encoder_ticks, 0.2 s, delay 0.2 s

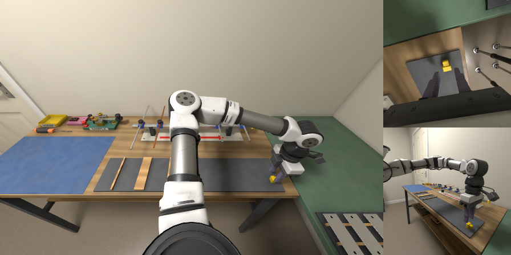R joints -9 104 94 114 78 80 -12, 542 -334 858, -1 -1 -100, -100 1 1, 35. Torso joints 569. Base. Head 0 42. Camera 254 0 1367, 74 0 -67, 0 -100 0
1942,3235,3123,3345,2938,2957,1906,35,569,0,0,2048,2049,2525

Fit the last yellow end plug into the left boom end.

1947,3225,3138,3346,2953,2946,1901,35,569,0,0,2048,2049,2525
